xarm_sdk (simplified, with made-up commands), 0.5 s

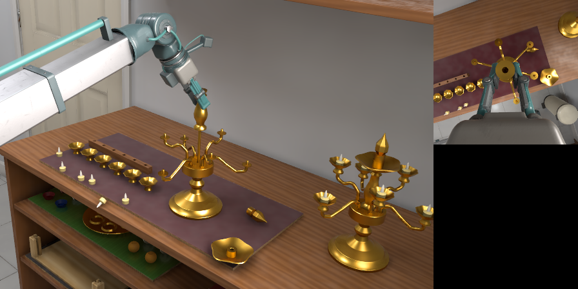R 940 -30 320, 55 -15 -82, -27 -96 0, 23. Base. Camera 54 -784 721, 72 56 -41, 64 -77 7
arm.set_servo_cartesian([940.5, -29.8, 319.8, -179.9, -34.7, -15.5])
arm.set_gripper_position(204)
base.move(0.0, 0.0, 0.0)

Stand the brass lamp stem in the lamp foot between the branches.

arm.set_servo_cartesian([939.5, -30.0, 226.1, -179.8, -34.7, -15.5])
arm.set_gripper_position(2)
